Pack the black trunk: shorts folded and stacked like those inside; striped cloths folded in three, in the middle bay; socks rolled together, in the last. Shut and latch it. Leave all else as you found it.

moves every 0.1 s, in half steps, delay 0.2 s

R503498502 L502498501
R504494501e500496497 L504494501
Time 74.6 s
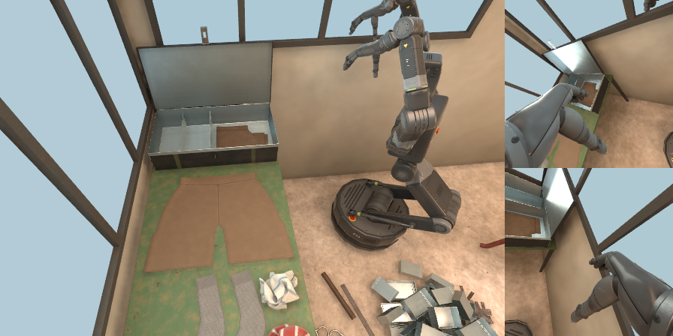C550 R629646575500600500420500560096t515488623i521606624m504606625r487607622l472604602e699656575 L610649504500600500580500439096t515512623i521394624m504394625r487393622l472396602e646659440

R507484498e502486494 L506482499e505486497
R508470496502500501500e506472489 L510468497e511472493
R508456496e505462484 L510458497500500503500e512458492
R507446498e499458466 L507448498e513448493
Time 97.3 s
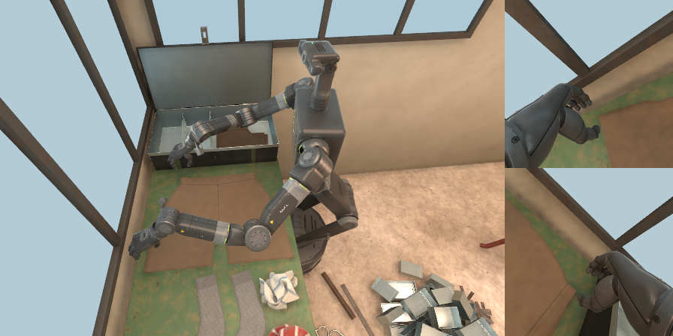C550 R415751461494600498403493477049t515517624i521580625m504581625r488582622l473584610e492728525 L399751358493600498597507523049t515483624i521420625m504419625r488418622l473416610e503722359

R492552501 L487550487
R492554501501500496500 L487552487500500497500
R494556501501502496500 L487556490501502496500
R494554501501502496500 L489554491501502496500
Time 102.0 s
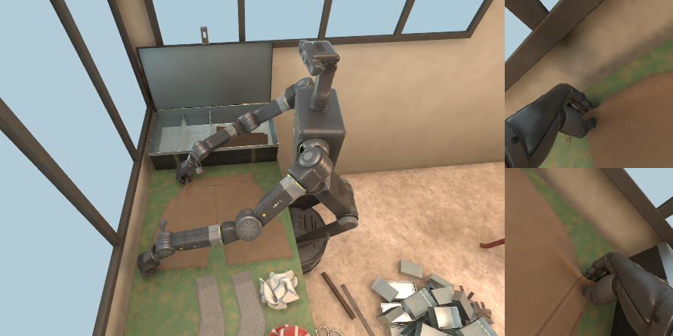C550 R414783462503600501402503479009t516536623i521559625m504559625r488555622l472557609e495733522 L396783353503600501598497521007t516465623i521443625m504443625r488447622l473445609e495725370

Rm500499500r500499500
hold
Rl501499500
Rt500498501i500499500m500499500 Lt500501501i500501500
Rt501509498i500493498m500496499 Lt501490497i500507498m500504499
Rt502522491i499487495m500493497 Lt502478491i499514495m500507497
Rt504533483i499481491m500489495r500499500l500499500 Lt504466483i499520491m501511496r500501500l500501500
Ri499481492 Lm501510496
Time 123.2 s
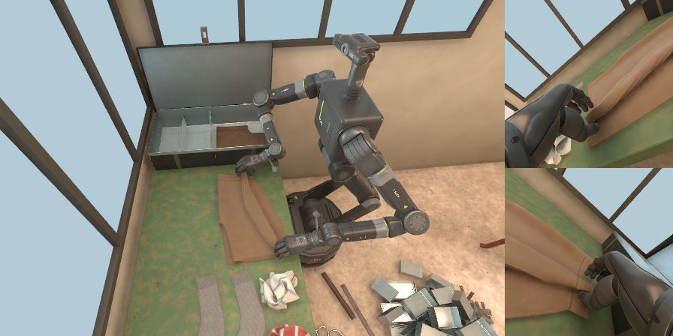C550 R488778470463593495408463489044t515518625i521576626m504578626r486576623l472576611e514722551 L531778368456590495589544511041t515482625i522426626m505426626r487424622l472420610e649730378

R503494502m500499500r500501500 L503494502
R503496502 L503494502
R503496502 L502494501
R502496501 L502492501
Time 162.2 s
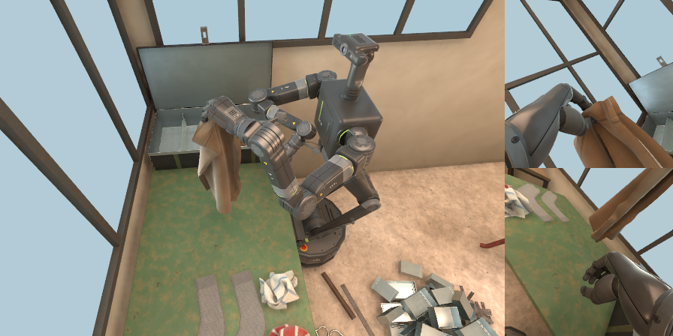C550 R530742446485598491416483449010t515534625i521559626m504560625r488560622l472562609e508703525 L470631410443565551548576457004t515463624i522445627m510443628r487452622l473451609e536689373

hold
hold
hold
hold
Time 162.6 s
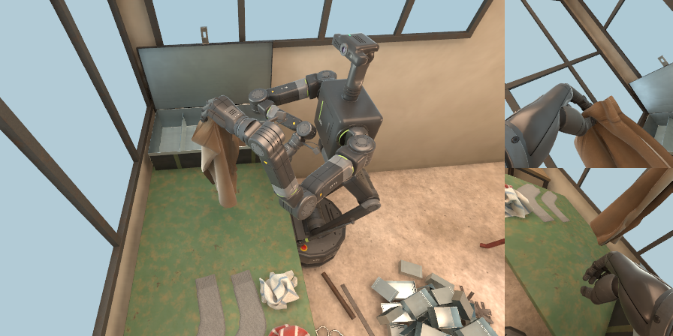C550 R530742446485598491416483449010t515534625i521559626m504560625r488560622l472562609e508703525 L470631410443564551548577458004t515463624i522445627m510443628r487452622l473451609e536689373

hold
hold
hold
hold
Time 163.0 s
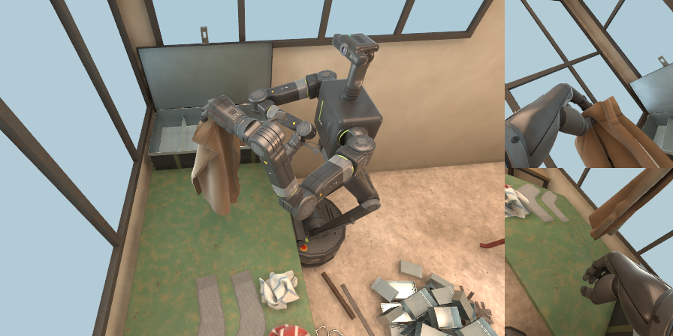C550 R530742446485598491416483449010t515534625i521559626m504560625r488560622l472562609e508703525 L470631410443564551548577458004t515463624i522445627m510443628r487452622l473451609e536689373

hold
hold
hold
hold
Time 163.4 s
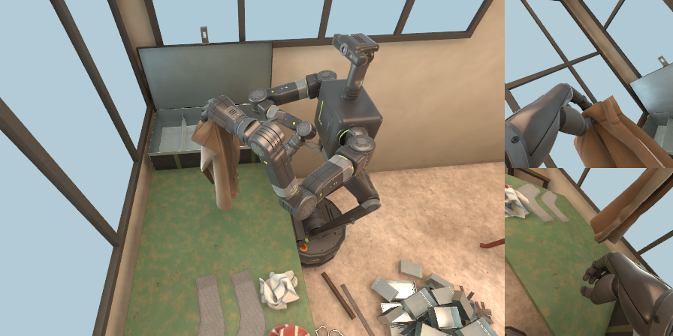C550 R530742446485598491416483449010t515534625i521559626m504560625r488560622l472562609e508703525 L470631410443564551548577458004t515463624i522445626m510443628r487452622l473451609e536689373

hold
hold
hold
hold
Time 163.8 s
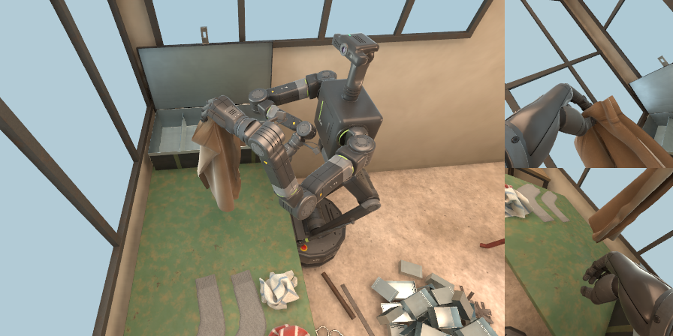C550 R530742446485598491416483449010t515534625i521559626m504560625r488560622l472562609e508703525 L470631410443564551548577458004t515463624i522445627m510443628r487452622l473451609e536689373

hold
hold
hold
hold
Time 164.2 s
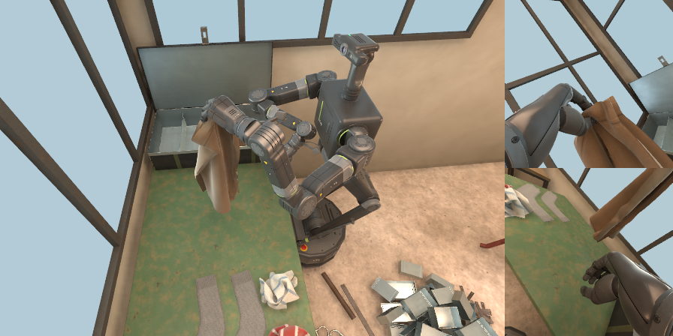C550 R530742446485598491416483449010t515534625i521559626m504560625r488560622l472562610e508703525 L470631410443564551548577458004t515463624i522445627m510443628r487452622l473451609e536689373

hold
hold
hold
hold
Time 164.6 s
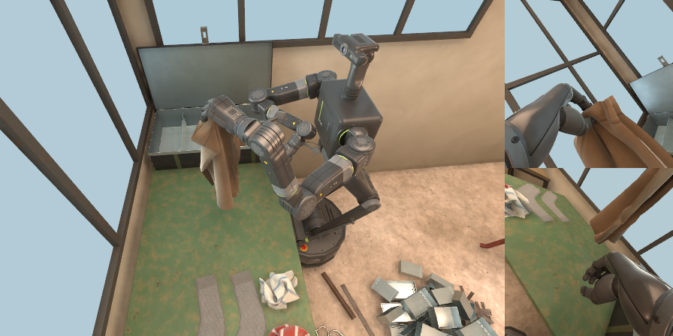C550 R530742446485598491416483449010t515534625i521559626m504560625r488560622l472562609e508703525 L470631410443564551548577458004t515463624i522445627m510443628r487452622l473451609e536689373

hold
hold
hold
hold
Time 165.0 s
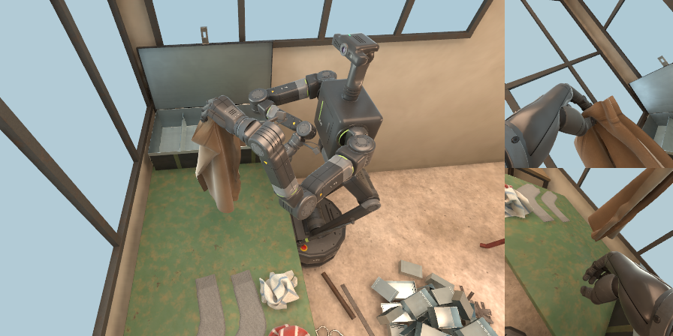C550 R530742446485598491416483449010t515534625i521559626m504560625r488560622l472562609e508703525 L470631410443564551548577458004t515463624i522445627m510443628r487452622l473451609e536689373

hold
hold
hold
hold
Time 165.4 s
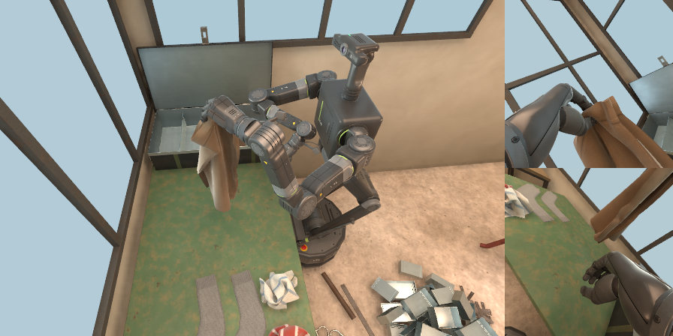C550 R530742446485598491416483449010t515534625i521559626m504560625r488560622l472562609e508703525 L470631410443564551548577458004t515463624i522445627m510443628r487452622l473451609e536689373

hold
hold
hold
hold
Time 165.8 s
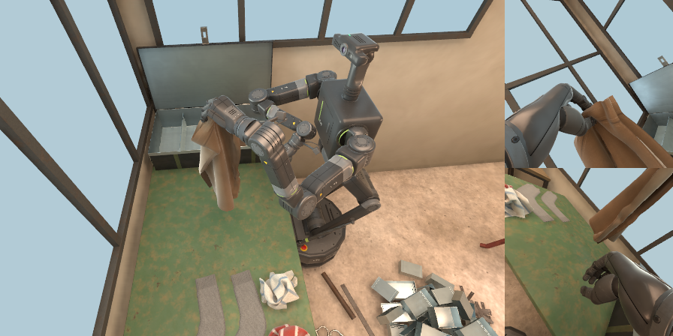C550 R530742446485598491416483449010t515534625i521559626m504560625r488560622l472562609e508703525 L470631410443564551548577458004t515463624i522445627m510443628r487452622l473451609e536689373

hold
hold
hold
hold
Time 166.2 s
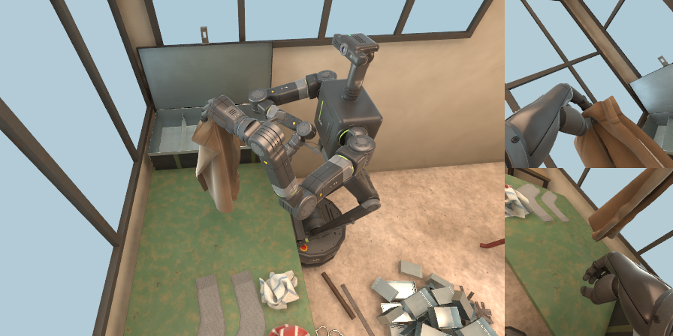C550 R530742446485598491416483449010t515534625i521559626m504560625r488560622l472562609e508703525 L470631410443564551548577458004t515463624i522445627m510443628r487452622l473451609e536689373

hold
hold
hold
hold
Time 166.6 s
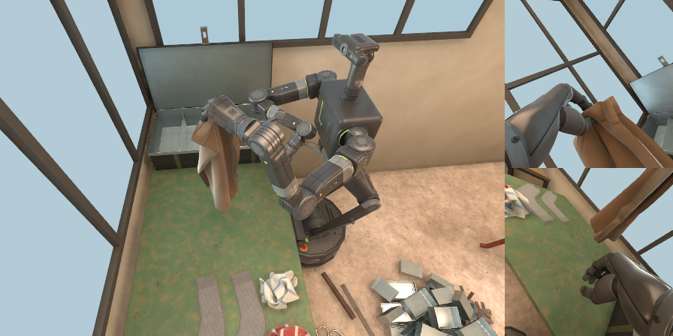C550 R530742446485598491416483449010t515534625i521559626m504560625r488560622l472562609e508703525 L470631410443564551548577458004t515463624i522445627m510443628r487452622l473451609e536689373

hold
hold
hold
hold
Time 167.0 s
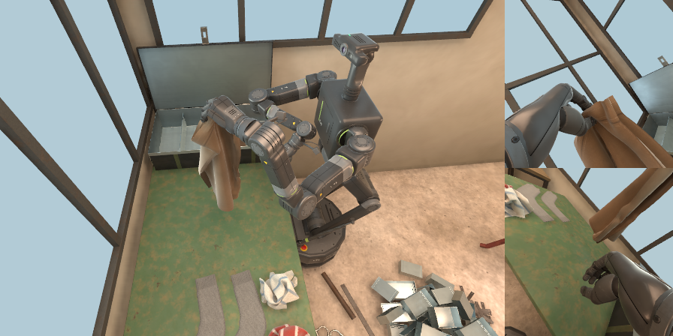C550 R530742446485598491416483449010t515534625i521559626m504560625r488560622l472562609e508703525 L470631410443564551548577458004t515463624i522445627m510443628r487452622l473451609e536689373

hold
hold
hold
hold
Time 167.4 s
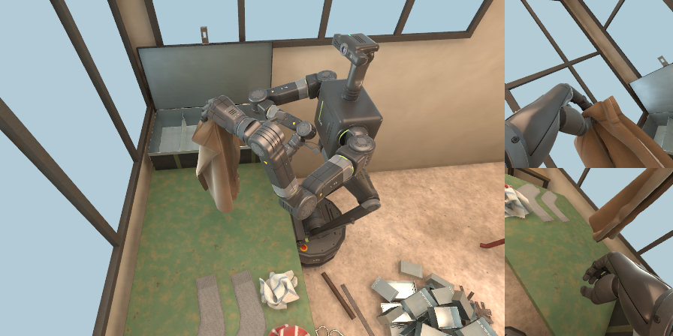C550 R530742446485598491416483449010t515534625i521559626m504560625r488560622l472562609e508703525 L470631410443564551548577458004t515463624i522445627m510443628r487452622l473451609e536689373

hold
hold
hold
hold
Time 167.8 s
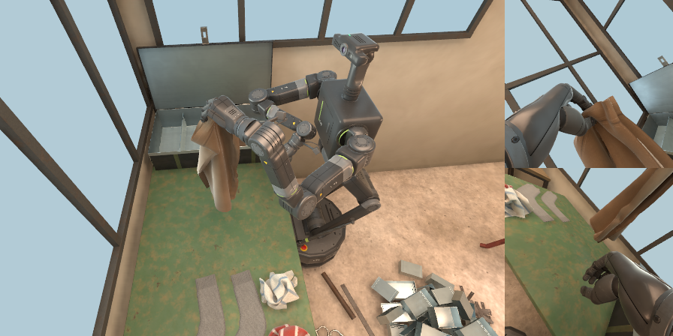C550 R530742446485598491416483449010t515534625i521559626m504560625r488560622l472562609e508703525 L470631410443564551548577458004t515463624i522445627m510443628r487452622l473451609e536689373

hold
hold
hold
hold
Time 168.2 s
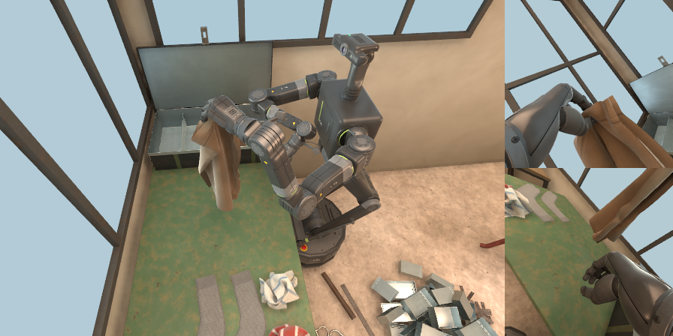C550 R530742446485598491416483449010t515534625i521559626m504560625r488560622l472562609e508703525 L470631410443564551548577458004t515463624i522445627m510443628r487452622l473451609e536689373

hold
hold
hold
hold
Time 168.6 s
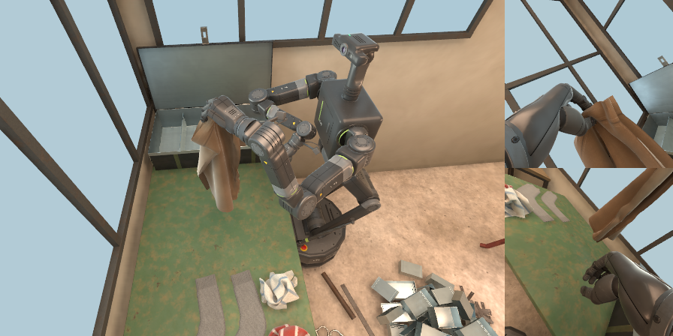C550 R530742446485598491416483449010t515534625i521559626m504560625r488560622l472562609e508703525 L470631410443564551548577458004t515463624i522445627m510443628r487452622l473451609e536689373

hold
hold
hold
hold
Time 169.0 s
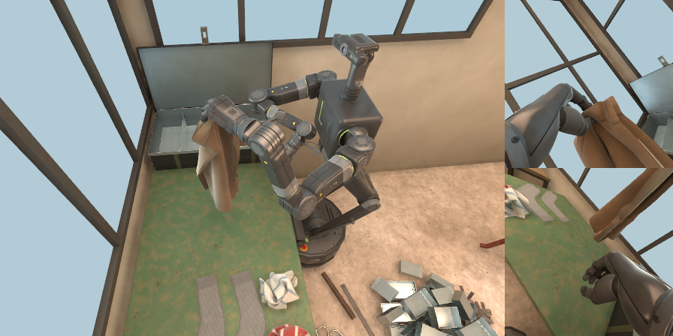C550 R530742446485598491416483449010t515534625i521559626m504560625r488560622l472562609e508703525 L470631410443564551548577458004t515463624i522445627m510443628r487452622l473451609e536689373

hold
hold
hold
hold
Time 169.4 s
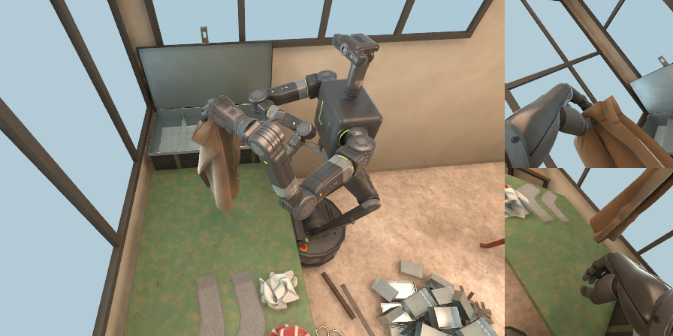C550 R530742446485598491416483449010t515534625i521559626m504560625r488560622l472562609e508703525 L470631410443564551548577458004t515463624i522445627m510443628r487452622l473451609e536689373

hold
hold
hold
hold
hold
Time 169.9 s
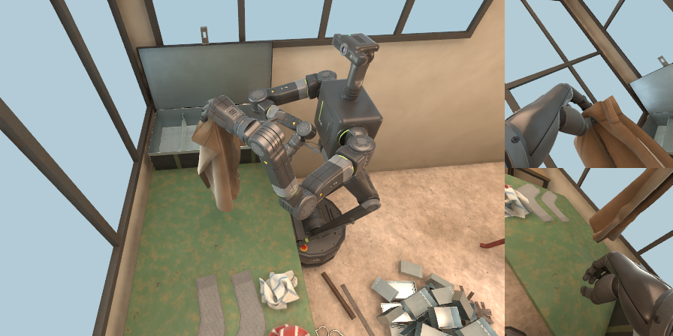C550 R530742446485598491416483449010t515534625i521559626m504560625r488560622l472562609e508703525 L470631410443564551548577458004t515463624i522445627m510443628r487452622l473451609e536689373

hold
hold
R496494502494504498500i500501500r500501500l500501500
R488488503490510497500t500494500i500506500m500506500r500506500l500506500
R478484503482516493500t500488500i500512500m500511500r500512500l500511500
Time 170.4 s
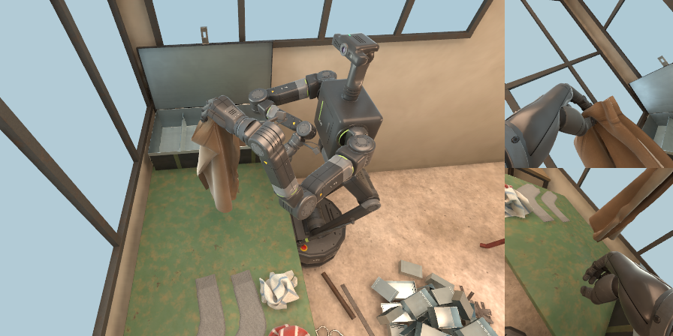C550 R530742446485598491416483449010t515534625i521559626m504560625r488560622l472562609e508703525 L470631410443564551548577458004t515463624i522445627m510443628r487452622l473451609e536689373

R472480500478520493500t500484500i500516500m500515500l500514500
R467480499475524490500t500483500i500517500m500516500r500512500l500515500
R467480497475524490500t500482500i500517500m500517500r500516500l500517499
R467482497476524491500t500482500i500517500m500517500r500516501l501516498
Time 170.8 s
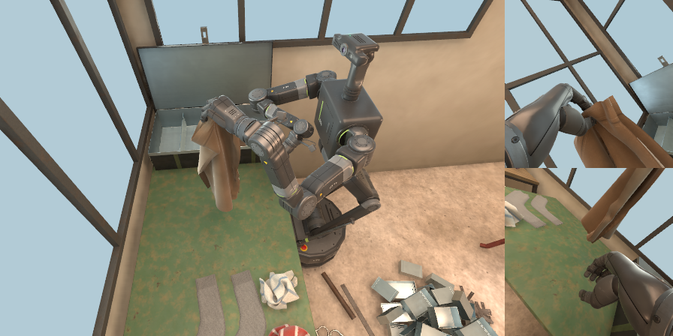C550 R525739446488598482410481460033t515523625i521571626m504571625r488570622l472573610e508705529 L470631410443564551548577458004t515463624i522445627m510443628r487452622l473451609e536689373

R468482495475522493500m500512500r500515499
R468484495473522492500r500509499l500505498e505516517
R465486495473524492500e504516514
R464488494475524493500e505518509
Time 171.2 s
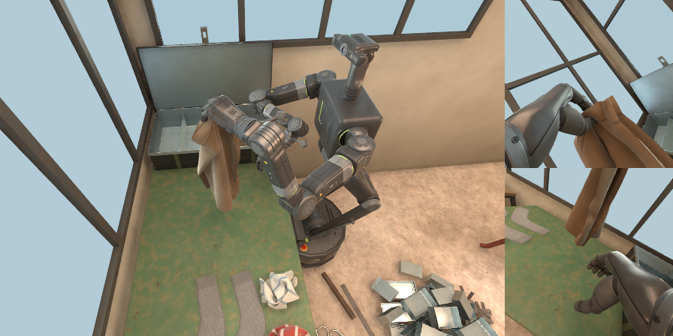C550 R518736444490594467404482478075t515502625i521592626m504591625r488589622l473593608e509710533 L470631410443564551548577458004t515463624i522445627m510443628r487452622l473451609e536689373

R465490493475524496500l500499501e506520505
R466490491474524500500l501498501
R466490488473524502500l501500500
R467492484473524504500l500501500
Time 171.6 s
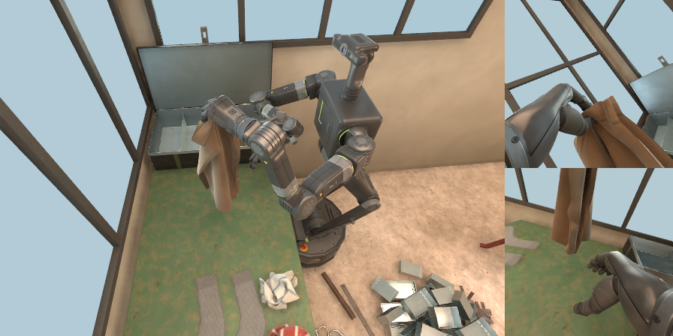C550 R511733442488587453401485498079t515500625i521593626m504593625r488594622l472595607e510713535 L470631410443564551548577458004t515463624i522445627m510443628r487452622l473451609e536689373

R465492483475524506500
R467494481475524506500
R466492478473524504500
R464494474475524503500e510516472
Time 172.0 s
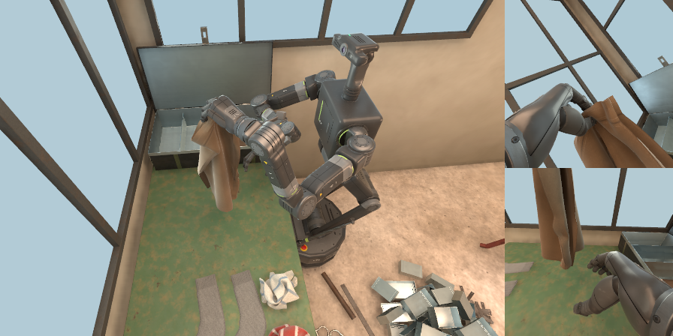C550 R503732438477577441403484518079t515500625i521594626m504593625r488594622l472594607e512718534 L470631410443564551548577458004t515463624i522445627m510443628r487452622l473451609e536689373

R464494471473524504500e509512466
R462496470475524506500
R466498473476524504500
R470498476479520504500e509506466
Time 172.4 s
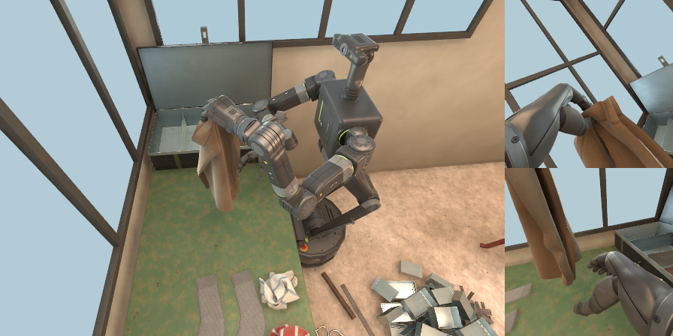C550 R494730432464565433408487537079t515500625i521594626m504593625r488594622l473593608e514721528 L470631410443564551548577458004t515463624i522445627m510443628r487452622l473451609e536689373

R480498484485514503500e503496474
R489496491490508503500e500494484
hold
hold
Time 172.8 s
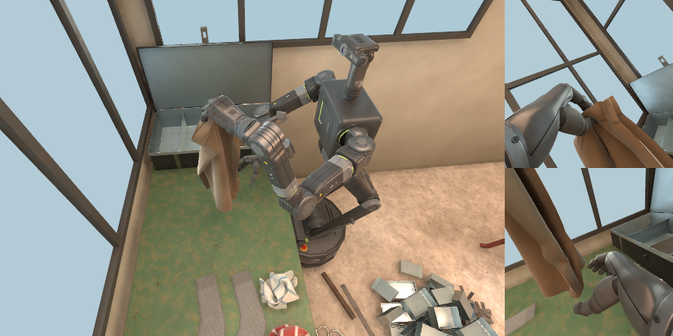C550 R487730426453554430414491550079t515500625i521594626m504593625r488594622l473593608e516723522 L470631410443564551548577458004t515463624i522445626m510443628r487452622l473451609e536689373

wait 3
R503498502
hold
hold
R500502497t500503500i500496500m500495500r500495500l500495502
R495506491t500508500
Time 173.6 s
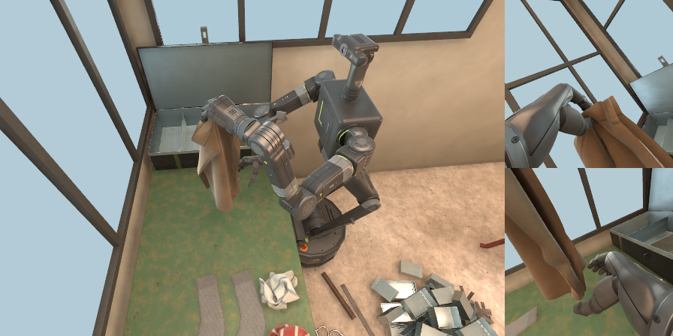C550 R487730426452553430415491552079t515500625i521594626m504593625r488594622l473593608e516723521 L470631410443564551548577458004t515463624i522445626m510443628r487452622l473451609e536689373

R489512481t500503500i500496500m500495500r500495500l500496501
R485516478t500502500i500496500m500496500r500496500
R483520476t500502500i500496500
R483520476
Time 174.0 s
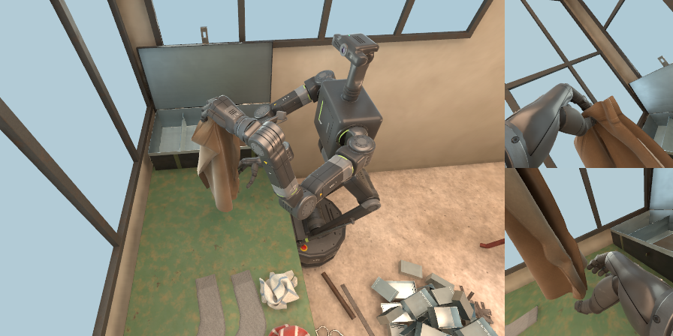C550 R486731424452553430415491552069t515505625i521590626m504588625r488589622l473588609e516723519 L470631410443564551548577458004t515463624i522445626m510443628r487452622l473451609e536689373

R483520476
R484518475i500499500m500499500r500496500l500496500e506496477
R484518475t500508500i500495500m500497500r500494500l500494500
R483516476t500498500i500501500m500499500r500501500l500501500
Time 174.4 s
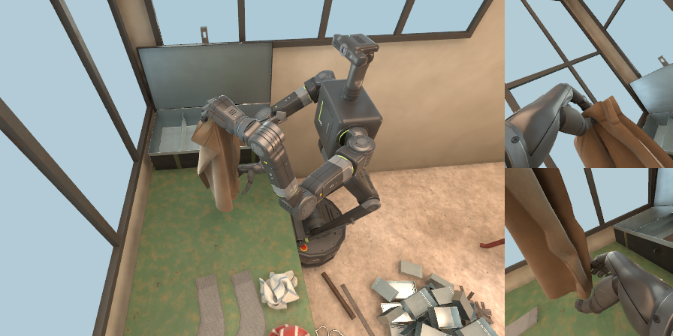C550 R481736418452553430415491552064t515507625i521586626m504586625r488586622l473588609e518724516 L470631410443564551548577458004t515463624i522445626m510443628r487452622l473451609e536689373

R487516482t500506500i500497500m500497500r500497500l500498500
R492510488t500498500i500502500m500502500r500504500l500502500
R498504493m500502500l500503500
Rl500503500
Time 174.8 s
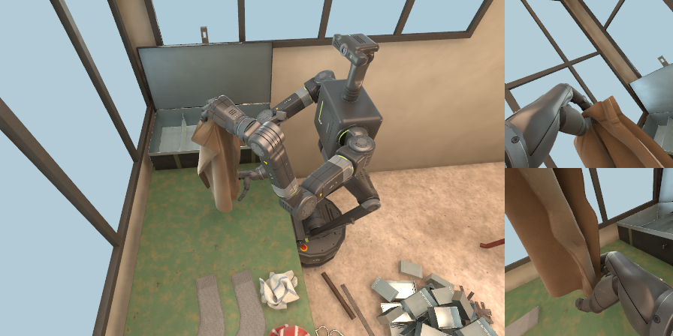C550 R478740413452553430415491552060t515509625i521584626m504584625r488583622l473585610e519724511 L470631410443564551548577458004t515463624i522445626m510443628r487452622l473451609e536689373

Rl500501500
R502496504
hold
hold
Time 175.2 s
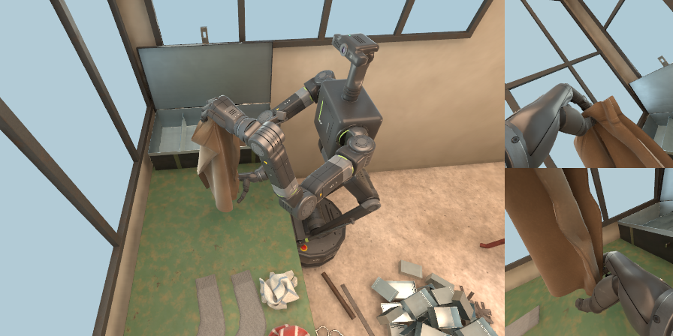C550 R477741412452552430415491552062t515509625i521585626m504585625r488586622l472587610e520724510 L470631410443564551548577458004t515463624i522445626m510443628r487452622l473451609e536689373

Rt500501500i500497500m500496500r500496500l500497500
Rt500503500i500496500m500495500r500495500l500496500
Ri500496500m500495500r500495500l500496500
Ri500495500m500495500r500495500l500497500
Rt500502500i500495500m500495500r500495500l500497500
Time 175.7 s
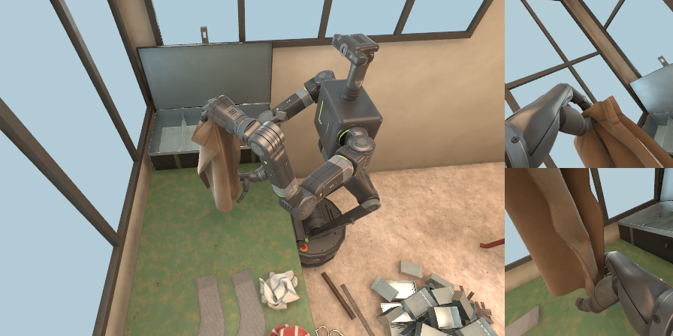C550 R477741412452553430415491552057t515510625i521582626m504581625r488582622l472584610e520724510 L470631410443564551548577458004t515463624i522445626m510443628r487452622l473451609e536689373

Rt500503500i500495500m500495500r500495500l500497500
Rt500503500i500494500m500495500r500495500l500497500
Rt500503500i500494500m500495500r500495500l500497500
Rt500504500i500494500m500495500r500495500l500497500
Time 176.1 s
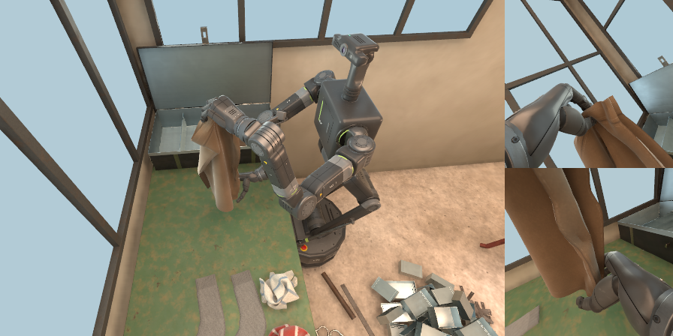C550 R477741412452553430415491552048t515513625i521576626m504575625r488576622l472580610e520724510 L470631410443564551548577458004t515463624i522445626m510443628r487452622l473451609e536689373

Rt500505500i500494500m500495500r500495500l500497500
Rt499506500i500494500m500495500r500495500l500497500
Rt499506500i500494500m500495500r500495500l500496500
Rt500507500i500494500m500495500r500495500l500496500
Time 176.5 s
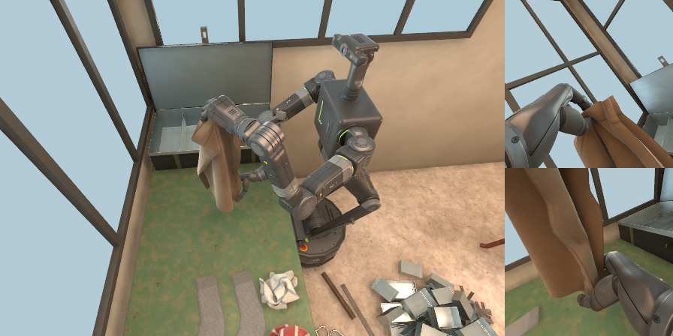C550 R477741412452553430415491552036t516518625i521568626m504569625r488570622l472576610e520724510 L470631410443564551548577458004t515463624i522445626m510443628r487452622l473451609e536689373

Rt500507500i500494500m500495500r500495500l500496500
Rt500507500i500493500m500495500r500495500l500496500
Rt500507500i500493500m500495500r500495500l500495500
Rt500507499i500493499m500495499r500495500l500495500
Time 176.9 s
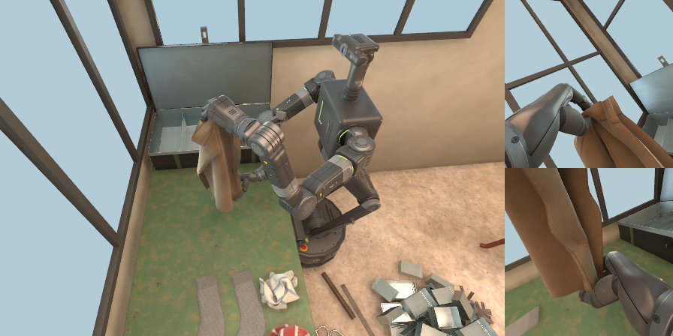C550 R477741412452553430415491552020t515526625i521560626m504562625r488563622l472571610e520724510 L470631410443564551548577458004t515463624i522445626m510443628r487452622l473451609e536689373

Rt500507499i500493499m500495500r500495500l500494500
Rt500506499i500494499m500495500r500495500l500494500
Rt500505500i500495499m500495500r500495500l500494500
Rt500505500i500495499m500495500r500495500l501494500
